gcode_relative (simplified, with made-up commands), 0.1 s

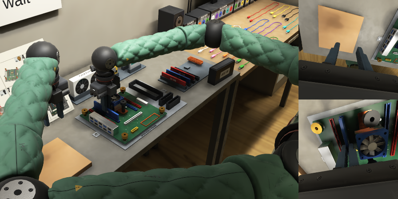R 788 74 52, 1 1 -100, -6 -100 -1, 5. L 757 336 175, 0 0 -100, -6 -100 1, 42. Camera 50 830 823, 47 -67 -57, -80 -60 3

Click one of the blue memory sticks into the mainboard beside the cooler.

T1 G91 G1 X0.4 Y-0.4 Z2.5 A0.0 B0.0 C0.0 S0.0
